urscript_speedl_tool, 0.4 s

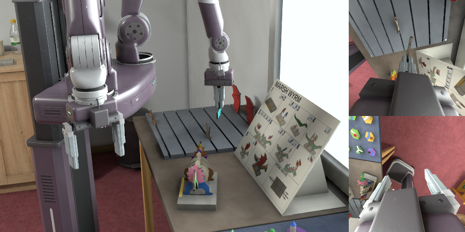R -181 431 932, 0 100 0, -85 0 -53, 94. L 136 558 1596, 1 100 1, 98 0 -21, 4. Base. Camera 719, -1 35 94, 100 4 0

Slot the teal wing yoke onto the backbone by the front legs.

speedl(in_tool([0.001, 0.000, 0.000, 0.00, 0.00, 0.00]), a=5) # right
rq_move(0) # right
speedl(in_tool([-0.166, -0.005, -0.001, 0.00, 0.00, 0.71]), a=5) # left
rq_move(255) # left
set_base([0.000, 0.000, 0.000])
